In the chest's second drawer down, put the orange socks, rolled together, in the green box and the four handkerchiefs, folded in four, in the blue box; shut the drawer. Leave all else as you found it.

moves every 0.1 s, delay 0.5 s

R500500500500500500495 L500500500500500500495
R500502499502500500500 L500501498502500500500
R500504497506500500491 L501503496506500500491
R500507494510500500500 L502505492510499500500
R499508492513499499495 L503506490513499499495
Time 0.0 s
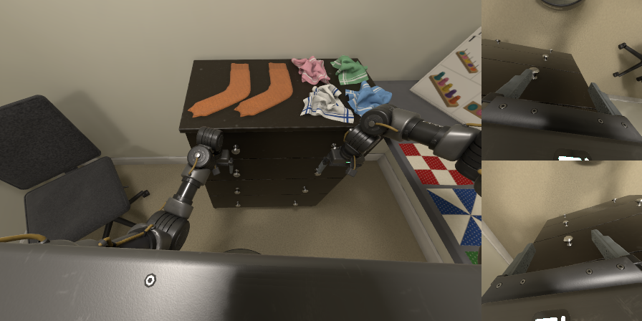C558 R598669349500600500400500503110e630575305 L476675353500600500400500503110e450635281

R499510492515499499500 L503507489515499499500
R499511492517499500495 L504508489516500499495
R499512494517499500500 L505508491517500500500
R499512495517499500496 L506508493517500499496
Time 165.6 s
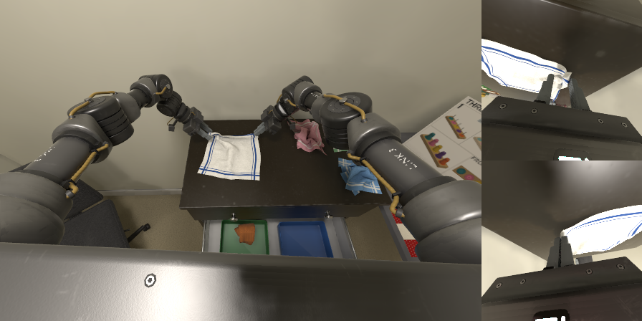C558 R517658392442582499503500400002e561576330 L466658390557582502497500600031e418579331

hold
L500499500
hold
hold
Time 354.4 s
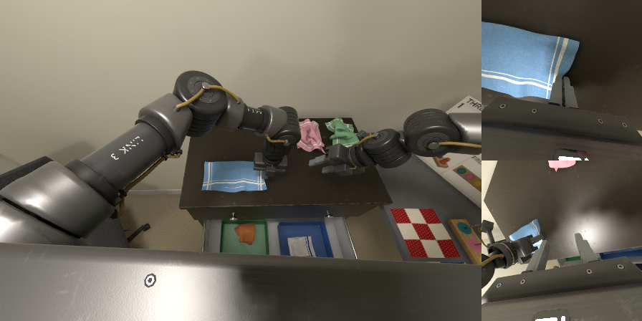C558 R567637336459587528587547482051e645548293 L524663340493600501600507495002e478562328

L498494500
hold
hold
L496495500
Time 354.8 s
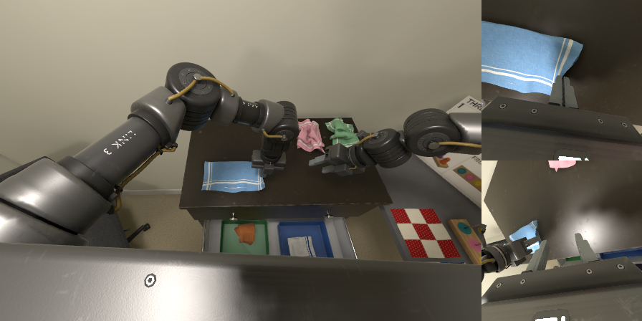C558 R567637336459587528587547482051e646548293 L522658340493600500600507496002e475559330

L491490500
L487484501
L484482501499500500500
L482481501499499500500
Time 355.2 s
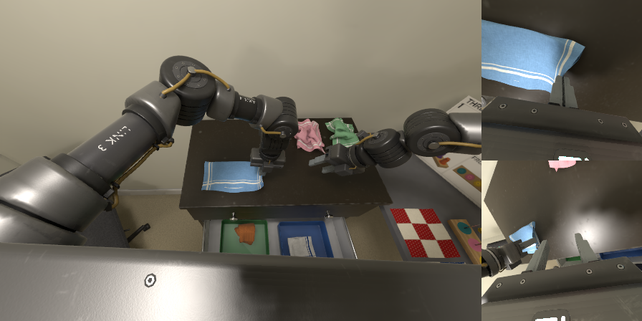C558 R567637336459587528587547482051e646548293 L522656340493600500600507496002e474558330

L481482501
L480482500500500499500
L478483500500500498500
L476484500500499497500
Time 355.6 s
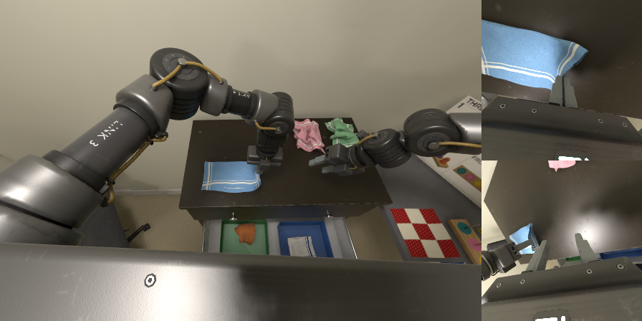C558 R567637336459587528587547482051e646548293 L516650340493600500600507497002e469554332

L474485500499499495500
L472487500499499493500
L472489500499499492500
L472493499500499492500
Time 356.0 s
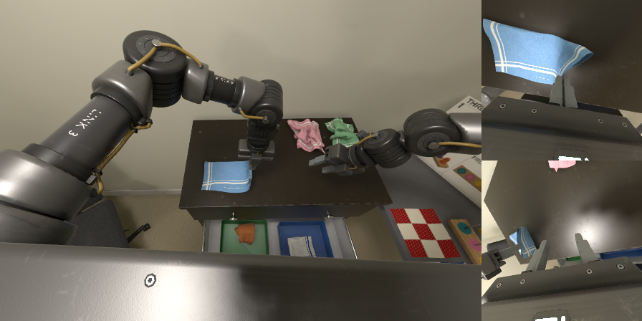C558 R567637336459587528587547482051e645548293 L509644340495600500600505497002e459548335

L472497499500499492500e450499500
L473502499500499490500e447503497
L473506499499499489500e444510494
L473509499499499488500e443517490
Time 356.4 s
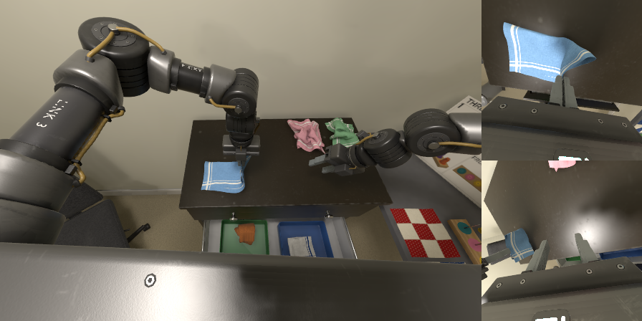C558 R567637336459587528587547482051e646548292 L499639340503600500600497499002e441545338

L474509501500499487500e443518486
L476511500500499487500
L477513499500500487500
L479518499500500487500
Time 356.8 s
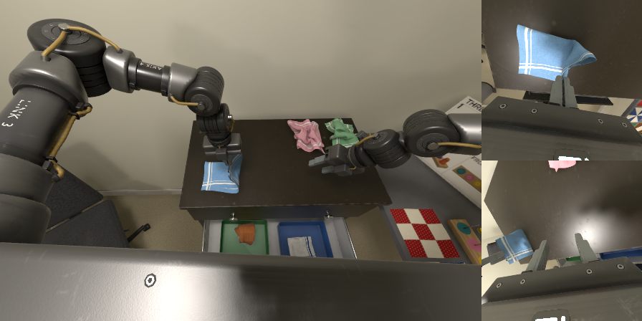C558 R567637336459587528587547482051e645548293 L487639340518598499598482500002e421547337

L480521499500500487500
L483523499500500488500
L485521500500500489500
L489519500500500492500
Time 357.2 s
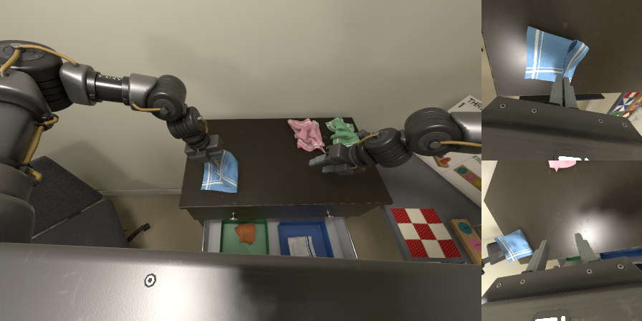C558 R567636336459587528587547483051e646548292 L478643340533594500594467501002e400554330

L491516500500500494500
L494513500500500495500
L495512500500499495500
L495511500500499495500
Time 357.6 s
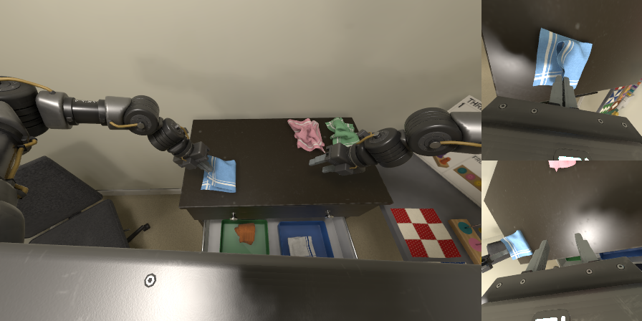C558 R567636336459587528587547482051e646548292 L472651340548588500588452501002e385564321

L495510500500500496500
L496508500500500497500
L498507500500500498500
hold
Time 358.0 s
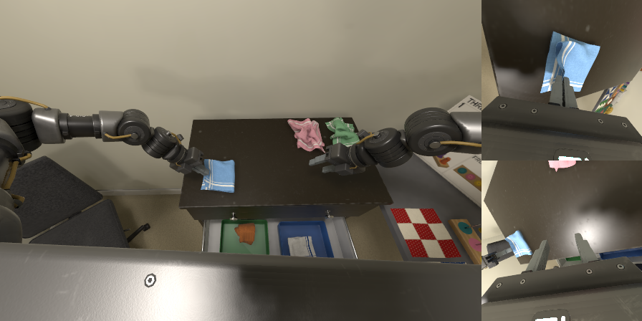C558 R567637336459587528587547482051e646548292 L468657340555584500584445501002e380569316

L500501500
hold
hold
L500500500500500499510
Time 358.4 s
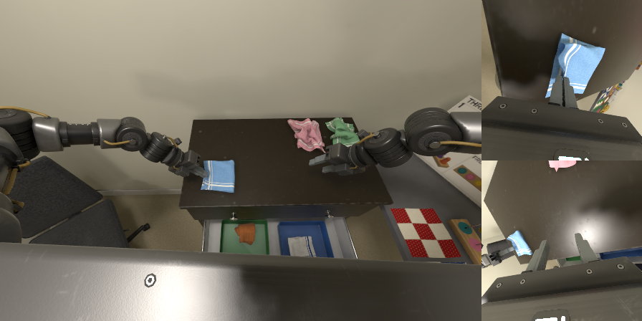C558 R567637336459587528587547482051e646548292 L467661340559581500581441501002e379572314

hold
hold
hold
hold
hold
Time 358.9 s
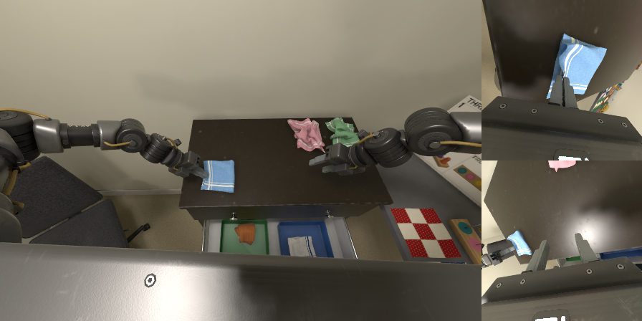C558 R567637336459587528587547482051e646548292 L467661340559581500581441501002e379573314

R498500500 L499499499
R495500500500499500500 L497498499
R492500500500499499500 L496496500
R491501500499499499500 L496496500
R490501500499499499500 L496496500e498492500
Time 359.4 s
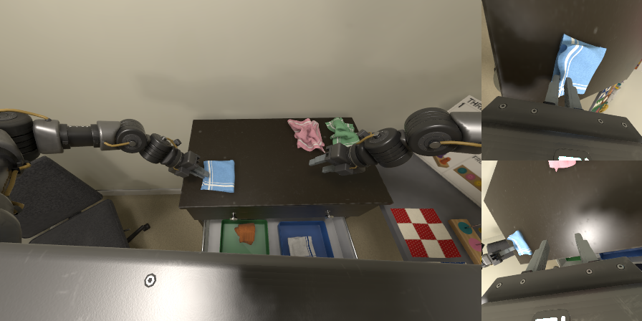C558 R567637336459587528587547482051e646548292 L467661340559581500581441501012e378573314

R489501501499498499500 L496496500e498492500
R488500501499498499500 L496494501e497494499
R487501501499498499500 L495495499
R486501501499498499500 L494494500
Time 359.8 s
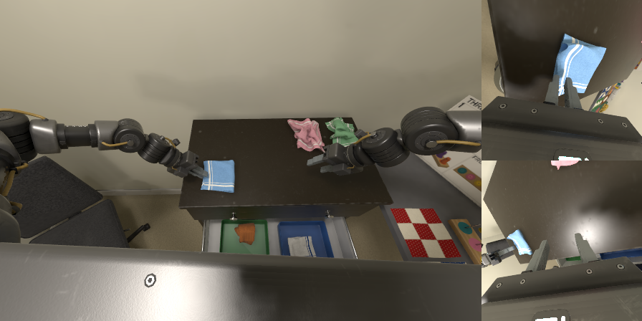C558 R564637336459587527587546483051e644548295 L466660340559581500581441501012e377572313

R484501501499497498500 L493493500
R483501501498497498500 L493493500
R481501501498497498500 L493493500500500500503
R477502501498498498500 L492492500500501500500
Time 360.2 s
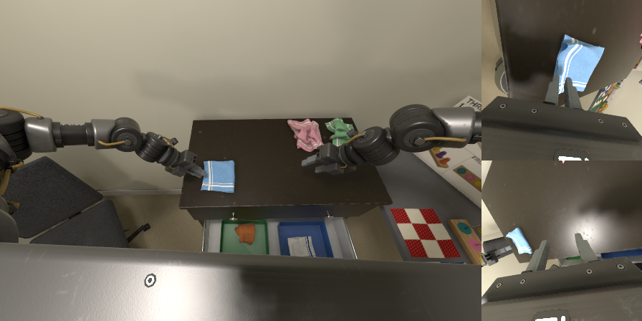C558 R559638337460588524588544485051e640548300 L464658339559581500581441501012e376570312

R471503502498497497500e468495528 L492491501500501500505
R463505503497496495500 L491490502500502500500
R456506504496495494500 L489489503500504500500
R448507504496495494500 L487487504500505499500
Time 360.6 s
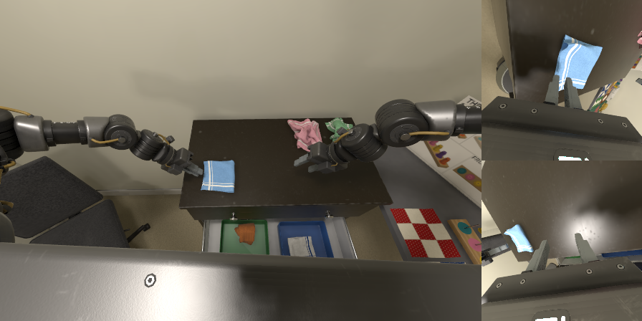C558 R552638337461590521590541488051e634547307 L461655340559581500581441501015e374568311

R445508504495494493500 L486487504500505499505
R443509504495494492500e426498530 L486485504500506499500
R443509504495494492500e424498524 L485484504500507499500
R447510503496494493500e428503516 L485484505500507499500
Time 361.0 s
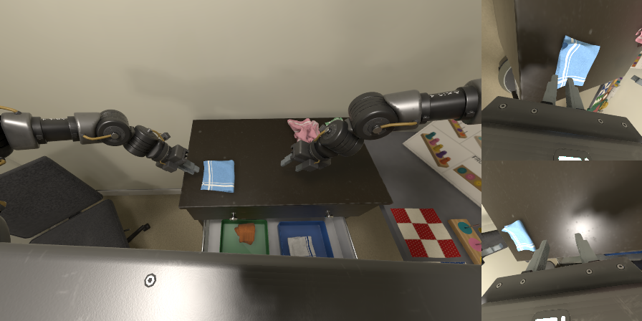C558 R537640338466593515593535491051e617545320 L457651340559581498581441498017e371565310

R450511503496494494500e434505510 L485484505500507499504
R457513502497495495500 L485485504500506500500
R463513502497496495500 L485482505500506500500
R471517501499498495500 L483482505500507500500
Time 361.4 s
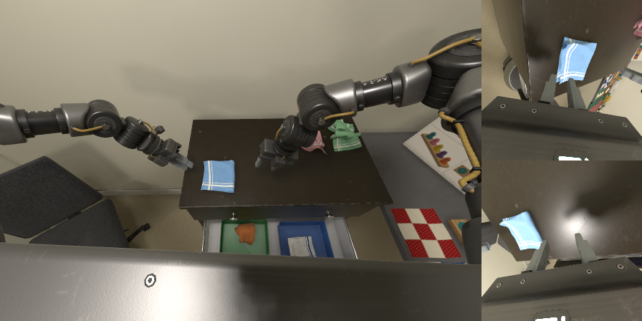C558 R517643339474596507597526496051e588545331 L452646342560580494579440492022e369560308

R475520501500499496500 L482480506500507499500
R481522500500500497500 L481481506500506500500
R485520500500500497500 L484484505500505500500
R492513500 L491490503500504500500
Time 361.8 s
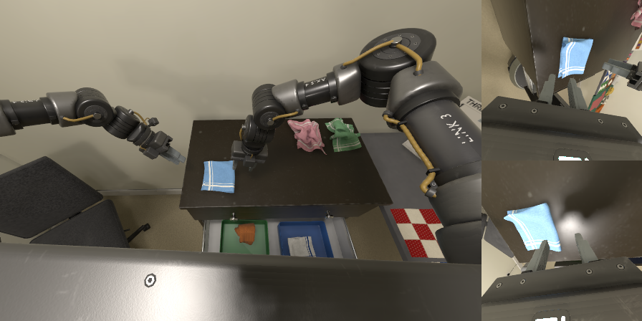C558 R499649340482598500598518502051e565549334 L446640344560579488578439485026e368556308

L497496501
hold
hold
hold
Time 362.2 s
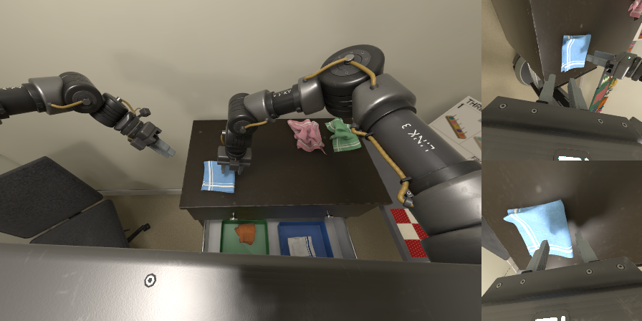C558 R491657340487599499599513502051e551555332 L439632346559579484576439478026e368550307

hold
R500502500
R500504500
R501507500
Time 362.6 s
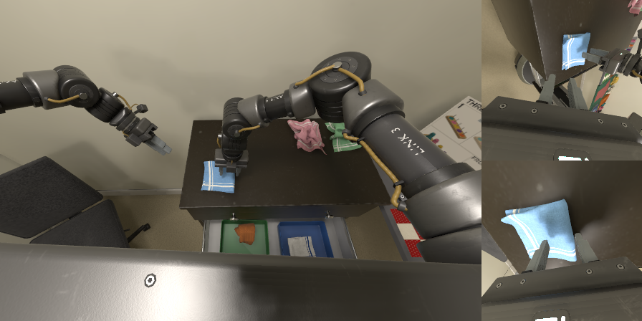C558 R490659341488599500599512503051e550556332 L437631347559579482575439477026e367550307

R501507500
R501507500500501500500
R501506499
hold
